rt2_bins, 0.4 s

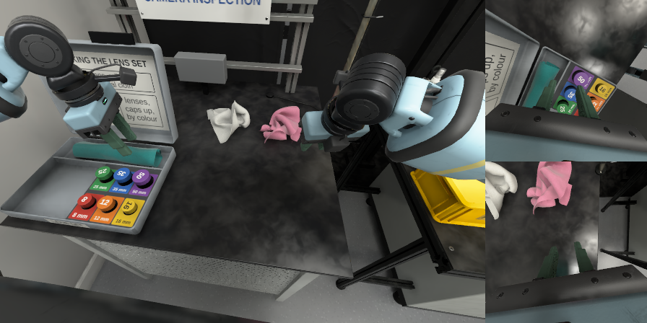R 564 -109 117, 39 9 -91, 23 -97 1, 32. L 494 316 134, 5 -16 -99, -97 -26 -1, 39. Base. Head 8 50. Camera 207 11 456, 64 9 -77, 14 -99 0

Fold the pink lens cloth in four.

0 158 173 108 132 109 104 188 131 81 129 111 124 147 166 128 128 128 128 128
